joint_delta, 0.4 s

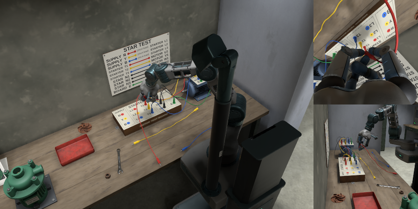R joints 54 -99 25 89 23 44 16, 580 142 982, 42 2 -91, 89 17 42, 0, tips 0 -18 158, 24 0 160, 0 -24 98, 2 0 146. Torso joints 570. Base. Camera -532 624 2006, 67 -32 -67, -49 -87 -7

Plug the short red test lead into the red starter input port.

R495512576476494399676500t500500500i482502492m500500500r509500494 B500500500
